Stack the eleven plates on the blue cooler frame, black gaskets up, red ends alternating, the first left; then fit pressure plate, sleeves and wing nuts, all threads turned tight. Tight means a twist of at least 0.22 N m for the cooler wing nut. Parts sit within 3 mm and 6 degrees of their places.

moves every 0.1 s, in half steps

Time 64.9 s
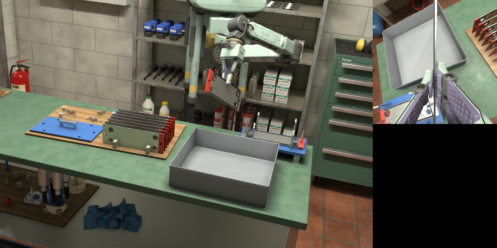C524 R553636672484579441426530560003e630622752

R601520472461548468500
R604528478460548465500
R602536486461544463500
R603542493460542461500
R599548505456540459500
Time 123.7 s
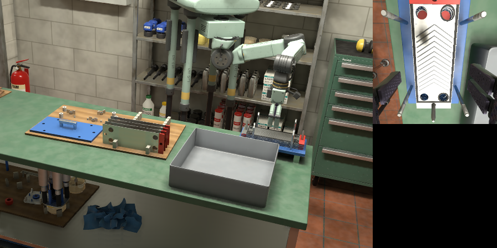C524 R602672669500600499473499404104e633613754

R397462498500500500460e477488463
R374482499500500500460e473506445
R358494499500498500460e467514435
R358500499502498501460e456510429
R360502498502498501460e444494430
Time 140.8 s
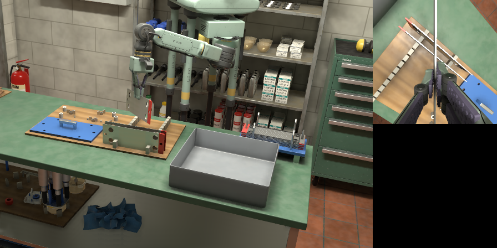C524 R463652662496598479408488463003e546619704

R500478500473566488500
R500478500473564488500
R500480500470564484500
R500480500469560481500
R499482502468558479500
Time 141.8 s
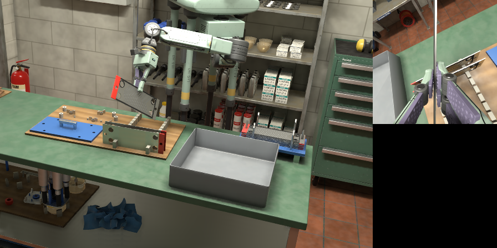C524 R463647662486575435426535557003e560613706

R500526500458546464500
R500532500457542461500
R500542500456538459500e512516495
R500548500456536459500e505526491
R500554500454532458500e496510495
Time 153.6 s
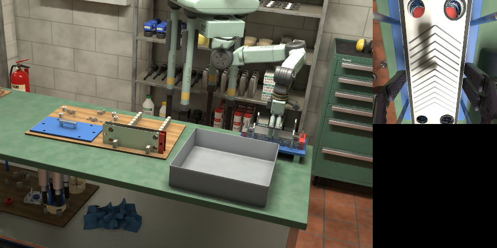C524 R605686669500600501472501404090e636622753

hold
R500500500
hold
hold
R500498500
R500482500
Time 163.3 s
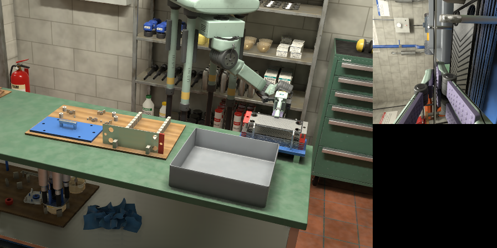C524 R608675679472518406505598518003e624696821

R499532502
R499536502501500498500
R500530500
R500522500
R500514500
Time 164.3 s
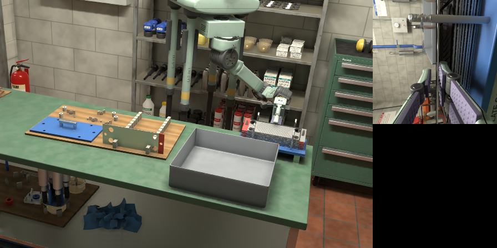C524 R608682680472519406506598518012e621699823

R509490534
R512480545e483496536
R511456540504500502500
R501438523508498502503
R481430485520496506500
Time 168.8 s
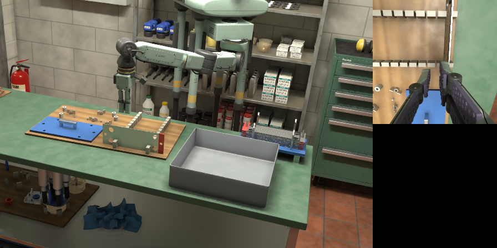C524 R452666656501600500478500403015e527626701

B544517498
B532512499
B516506500
hold
hold
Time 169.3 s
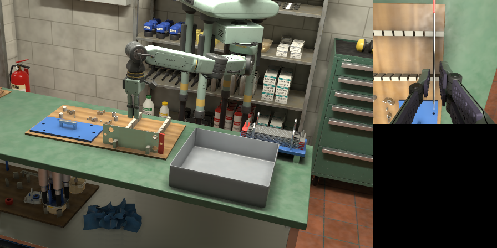C524 R460666648500600500477500403015e537626690

hold
hold
hold
hold
R500516500
R498534499
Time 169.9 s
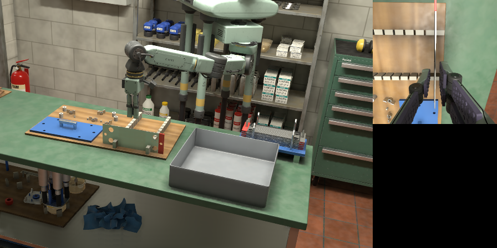C524 R460667648500600500477500403015e537626690

R497552501
R497556501
R500554500
R501550498
R500540500
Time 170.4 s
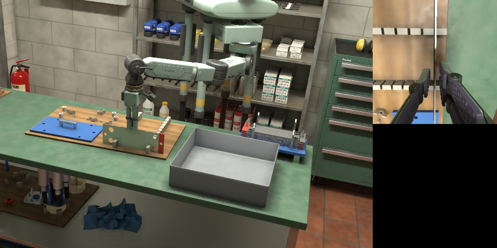C524 R460679648501600500477500403015e539633688

R499528502
R500514500
R500504500502502501485
hold
R500500500500500500500
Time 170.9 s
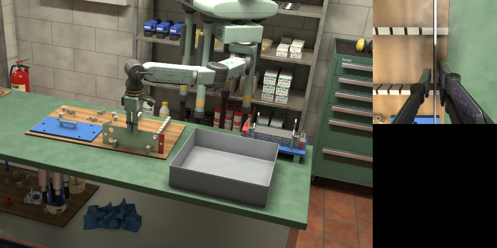C524 R460684648500600500477501403009e540635687

hold
hold
hold
hold
hold
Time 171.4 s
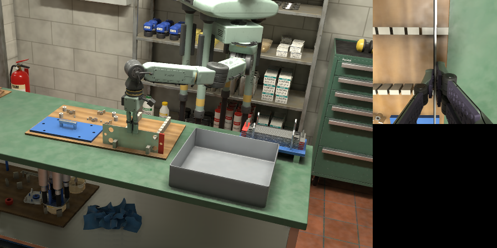C524 R460684648500600500477500403003e540635687

R500498500
R500484500
R500462500
R499428502
R499404502500502500500
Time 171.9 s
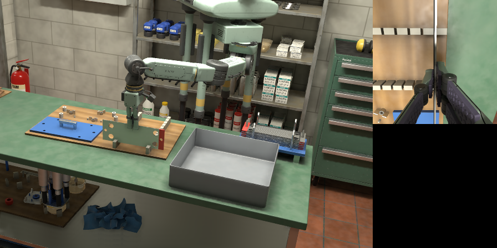C524 R460677648500600500477500403003e539631688

R501402507497510501500
R504416514496522500500
R507444526494542499500
R508470536492556498500
R512484542489566499500
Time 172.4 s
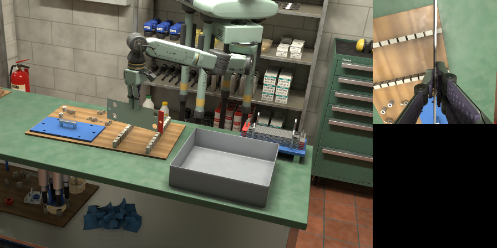C524 R460659653500600495452496413003e541622689

R512488542488568498500
R512492542484568496500
R511492544482568495500
R511492544479568493500e537496490
R510490541478566491500
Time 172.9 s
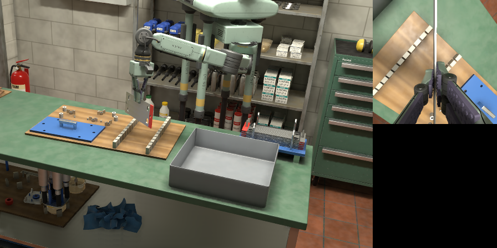C524 R463657664496598481410488458003e552619686

R510492541474566489500
R509492539477560488500
R507494524484538492500
R502498510
R500500500
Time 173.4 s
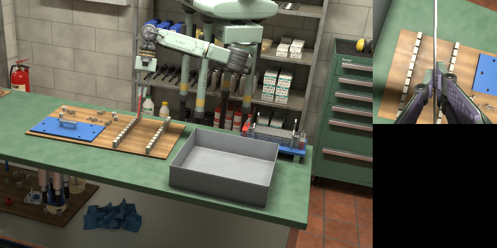C524 R465655671493594467400492499003e558617686

hold
R501498503498504499500
R505496516488524493500
R508494532476546485500
R510492541468558479500
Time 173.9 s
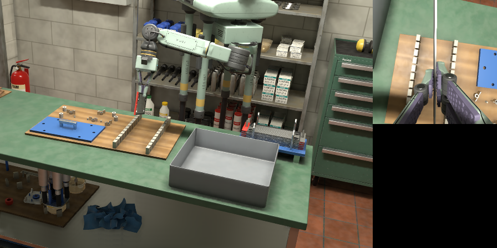C524 R466655674492591460401498516003e559615686

R510494541467558476500
R510498541466556475500
R509502539465554472500
R510508541462552469500
R509516539461548466500e485480512
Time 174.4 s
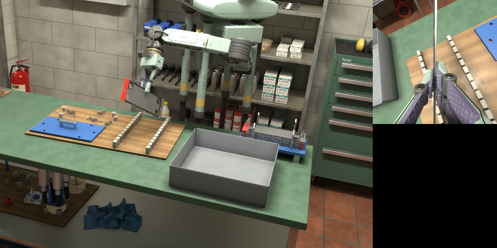C524 R468655685487578438424532556003e560607689

R509526539461546463500e474504502
R508532540459544462500e466506505
R510540541457540461500
R511544540456536459500
R511550540455534456500
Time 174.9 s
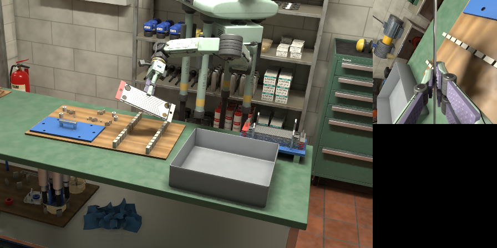C524 R471664695483555418466574558003e550605693

R508554540456528459500
R510562546452524463500
R510566549449518468500e377522562
R511566547454510480500e371506590
R510560537463504489500e378496610
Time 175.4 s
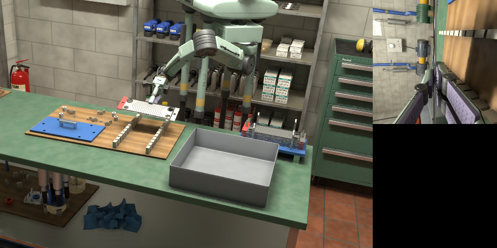C524 R473678705478526406499596527003e523606707

R507548522476502494500e413502587
R503540511490500497500e450514548
R503536504e475522518
R502534501500500500500e482526509
R500532500e485526503
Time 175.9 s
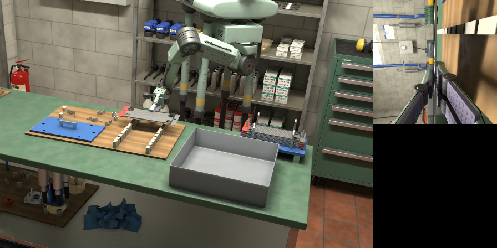C524 R474690710478513403503599512003e509610720

R500530500e486524504
R500522500
R500516500
hold
hold
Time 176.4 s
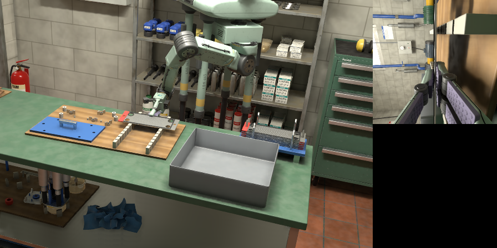C524 R474696710478513403503599512003e507614720

hold
R500500500500500500528
hold
hold
hold
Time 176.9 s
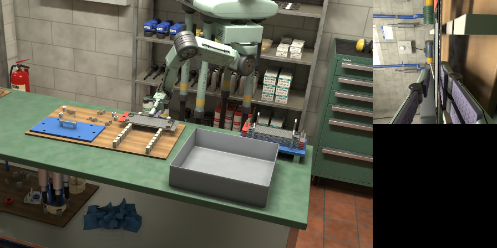C524 R474696710478513403503599513020e507614720

hold
hold
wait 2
R500502500
hold
R502502505
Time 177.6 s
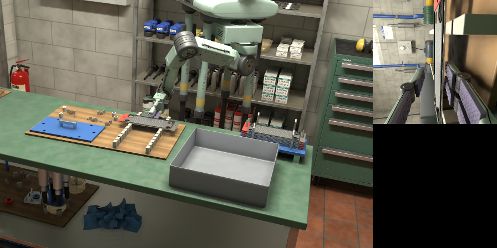C524 R474696710478513403503599512034e507614720

R504500514e490496519
R507494526503500499540e491484522
R508484536511500497540
R508472532528500494540
R504464514546500490540e586436437
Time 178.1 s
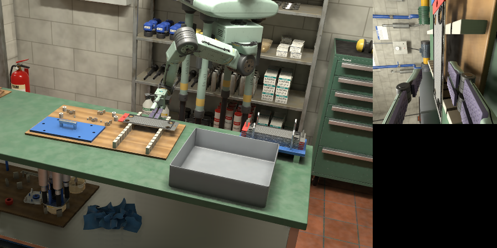C524 R476693716478522405505598521047e508608722

R498462490558500485540e628446396
R494470469563500484540e649468385
R490478459567500484540e659504383
R488484455569502485500e650554387
R487488452572500484500e636586398
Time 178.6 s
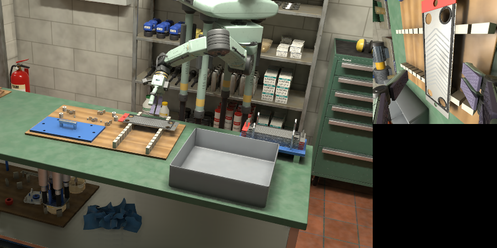C524 R474686710485572432517570570090e543605695

R489496453574500485500e606584427
R491504461572500484500e574574453
R491508466569500485500
R493510474561500487500
R495508479546500490500e509530491
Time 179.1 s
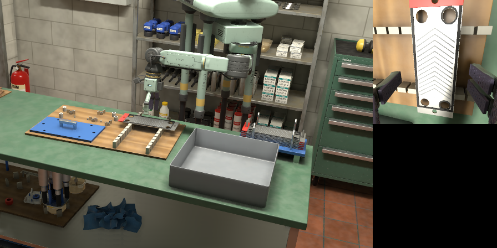C524 R472686700497599487523513597104e560624683

R498506487528502494500e502514496
Re500500500
R500502500503500499500
R500500500
hold
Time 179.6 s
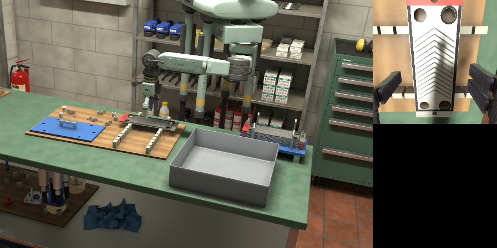C524 R472687699500600500523500597104e561626682

R500504500
R500514500
R500526500498498499500
R501536498
R501538498
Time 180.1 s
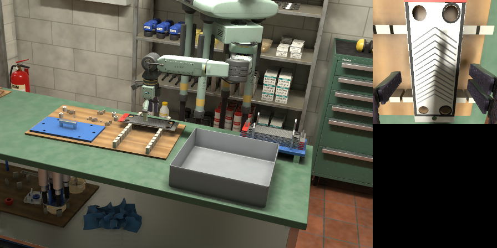C524 R472692699500600499523501597104e560627682

R503532499
R500520500
R500508500
R500502500500500500476
hold
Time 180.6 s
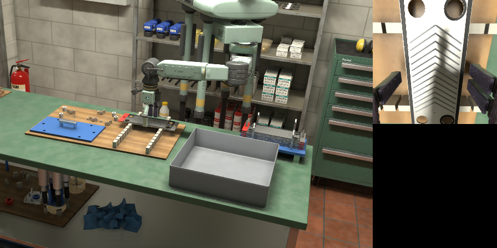C524 R472696699500600499523501597102e560630682

R500500500
hold
hold
hold
hold
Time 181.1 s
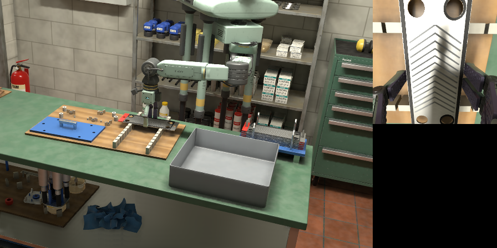C524 R472696699500600499523501597090e560630682

hold
R500496500
R503484499500498500500
R510464498500492500500
R531440494500480500500
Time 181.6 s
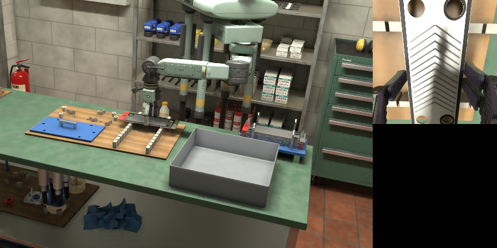C524 R472695699500600499521500598089e561628682

R554424488500466500500
R578420480500448500500
R596430476500436500500
R604446474500430500500
R602462470501428498500
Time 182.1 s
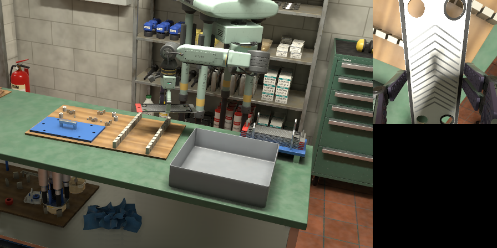C524 R490677694499600499481501598089e583616684

R598470461501428498500e600480521
R594476455503428499500e595484526
R594478446502426501500e590494527
R592478442500428500500e583512523
R597478441499428497500e583512528
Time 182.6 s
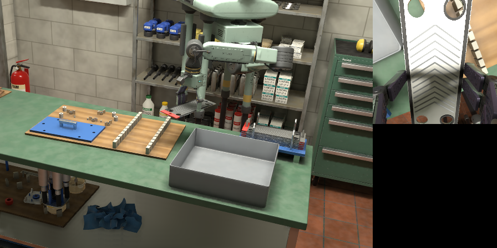C524 R517669682499600499421500561089e607614690

R599482446501430498500
R607484448500428500500
R610488454500430500500
R616492460498428499500
R622496467500428500500
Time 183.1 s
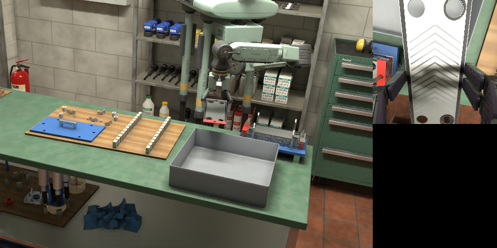C524 R545665669500600499400500502089e629612703

R622500474500428500500
R621500481501430498500
R624500489501428498500
R622498497501428498500e560508575
R616500503500430500500e557532567
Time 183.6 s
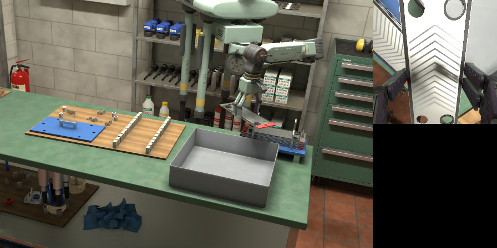C524 R576665665500600500419499441089e646610723

R613504508500430500500e553526571
R608510514500430500500e543508577
R596514519501436498500e532498571
R573522516501450498500
R551526511501464498500
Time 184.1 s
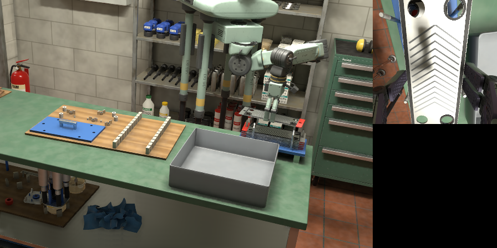C524 R602668669500600500464499407089e657614741

R527524505500480500500
R508516502
R500508500
R500502500
hold
hold
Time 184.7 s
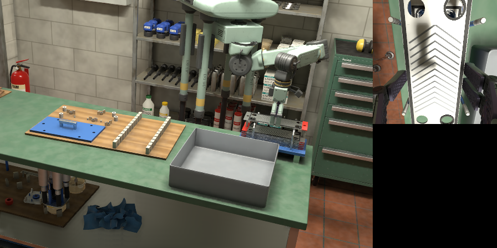C524 R606672670500600500472499404089e658615743

R499502497
R499504497501500498500
R499510497
R501514498
R501520498
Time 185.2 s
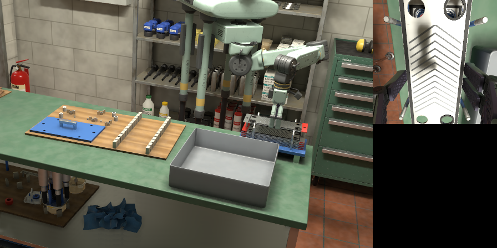C524 R606675669501600500472500404089e658616742

R500526500
R500534500
R500536500
R498530499
R500522500
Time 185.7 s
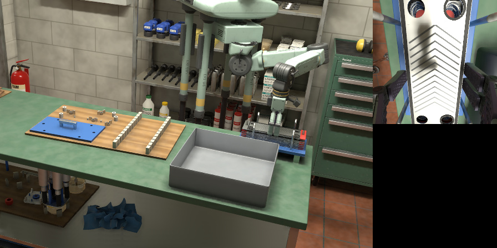C524 R605682669500600500472500404089e659619742

R500510500
R499504502502500501515
hold
R500500500
hold
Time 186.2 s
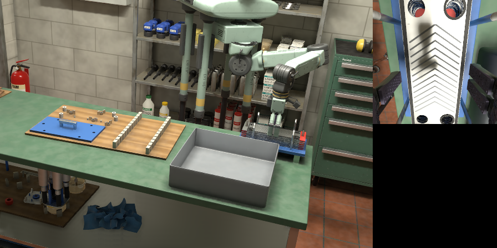C524 R605684669500600501472501404105e659620741

R500498500
R500484500
R500468500
R501446498
R500434500
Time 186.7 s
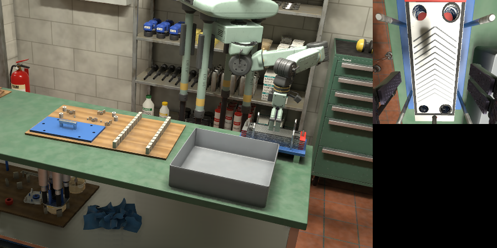C524 R605676669500600501472501404104e658617742

R500440500e494480503
R502456501
R500476500
hold
hold
hold
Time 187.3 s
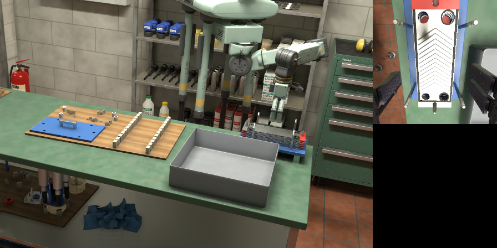C524 R605668669500600501472501404104e657613742

hold
hold
B499498500
B499493502
R500500500 B498486503
B497479505
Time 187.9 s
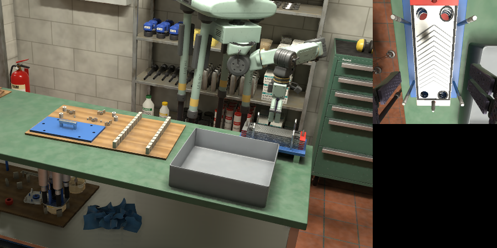C524 R603668668500600501473501404104e655613742

B495472506
B495466508
B494462509
B494460510
B494458510
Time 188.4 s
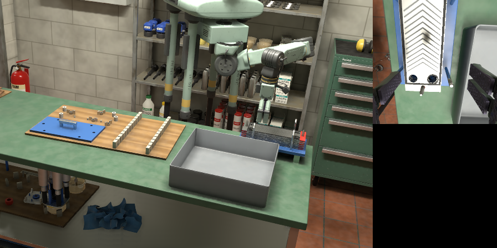C524 R589668666500600501476501403104e640613741

B494458510
B494460510
B494462509
B495467508
B496471507
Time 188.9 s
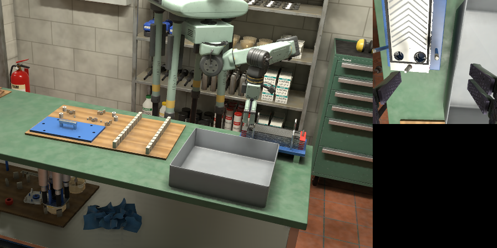C524 R575668662500600501479501402104e623613739

B497478505
B498486503
B499493502
hold
hold
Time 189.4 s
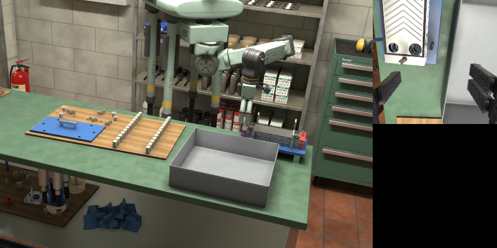C524 R572668661500600501480501402104e617613738

hold
hold
R480498499500510500460
R455496499500522500460
R418492497500540500460
